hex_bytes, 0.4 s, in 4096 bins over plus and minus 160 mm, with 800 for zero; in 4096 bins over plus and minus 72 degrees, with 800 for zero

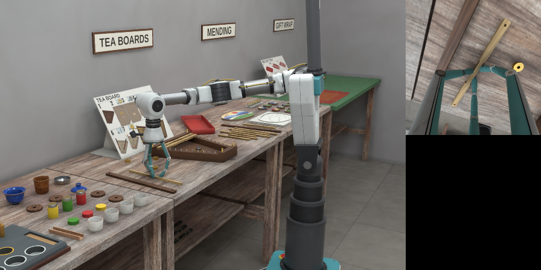R -190 674 1863, 0 100 0, 57 0 82, 21, tips 0 -6 198, 17 14 200, -18 14 200. Base. Camera 687, 0 26 97, 100 -1 0

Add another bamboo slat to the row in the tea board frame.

80180069E8007FF7F2F7E800800800800800800800800800800800800
